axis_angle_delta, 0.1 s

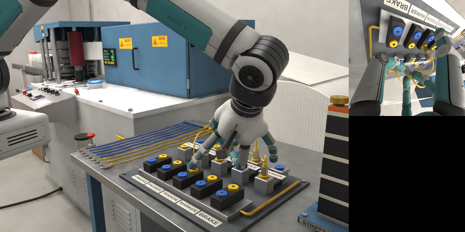R 305 -538 941, 47 36 -81, 64 49 59, 20, tips 0 -18 132, 91 -30 145, 11 14 133, -11 15 132, -89 -29 145. Base. Camera -288 -756 1189, 82 50 -26, 51 -86 -3

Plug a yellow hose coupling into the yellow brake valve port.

position: 0.0 0.0 0.0; rotation: 0.87 -0.12 0.47 0.1; gripper: 0.6; thumb: 0.0 0.3 -0.3; index: 0.0 0.0 0.0; middle: -0.6 -0.3 -0.4; ring: 0.7 -0.2 -0.4; little: 0.0 0.0 0.0
base: 0.0 0.0 0.0
